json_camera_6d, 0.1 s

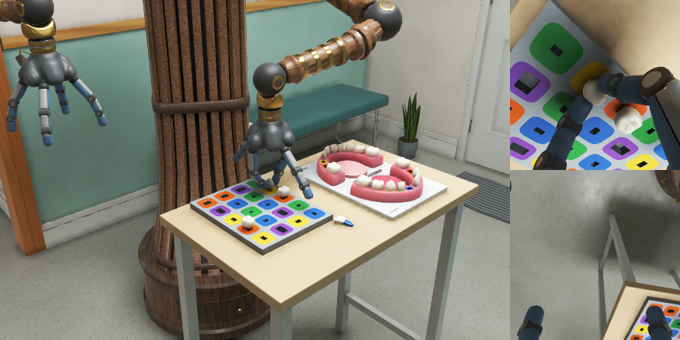R -496 -119 1326, 2 90 43, 99 -7 11, 195, tips 0 -110 179, 109 0 179, 0 109 179, -109 0 179. L 40 30 1424, 1 90 44, 76 -29 58, 16, tips 0 18 179, 146 0 158, 0 -18 179, -145 0 158. Base. Camera 689, -2 -90 -43
{"right": {"position": [-0.496, -0.119, 1.326], "rotation": [-0.133, -0.428, 0.894, 0.991, -0.074, 0.112], "gripper": 0.195, "thumb": [0.000, -0.110, 0.179], "index": [0.109, 0.000, 0.179], "middle": [0.000, 0.109, 0.179], "ring": [-0.109, 0.000, 0.179]}, "left": {"position": [0.040, 0.030, 1.424], "rotation": [-0.646, -0.324, 0.691, 0.763, -0.292, 0.577], "gripper": 0.016, "thumb": [0.000, 0.018, 0.179], "index": [0.146, 0.000, 0.158], "middle": [0.000, -0.018, 0.179], "ring": [-0.145, 0.000, 0.158]}, "base": [0.000, 0.000, 0.000]}

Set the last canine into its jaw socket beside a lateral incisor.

{"right": {"position": [-0.496, -0.119, 1.326], "rotation": [-0.133, -0.428, 0.894, 0.991, -0.073, 0.112], "gripper": 0.195, "thumb": [0.000, -0.110, 0.179], "index": [0.109, 0.000, 0.179], "middle": [0.000, 0.109, 0.179], "ring": [-0.109, 0.000, 0.179]}, "left": {"position": [0.040, 0.030, 1.424], "rotation": [-0.646, -0.324, 0.691, 0.763, -0.292, 0.577], "gripper": 0.001, "thumb": [0.000, 0.015, 0.177], "index": [0.145, 0.000, 0.159], "middle": [0.000, -0.012, 0.176], "ring": [-0.145, 0.000, 0.158]}, "base": [0.000, 0.000, 0.000]}
